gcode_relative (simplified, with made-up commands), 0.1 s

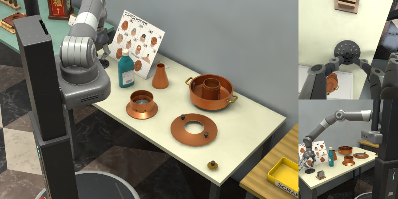R 335 658 65, -3 5 -100, -50 87 6, 26, tips 0 -26 176, 30 122 159, 0 24 178, -30 122 159. Base. Camera -274 -1460 1546, 31 71 -64, 92 -40 0

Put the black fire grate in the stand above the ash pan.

G91 G1 X0.1 Y0.2 Z-8.8 A0.1 B0.2 C0.2 S17.8
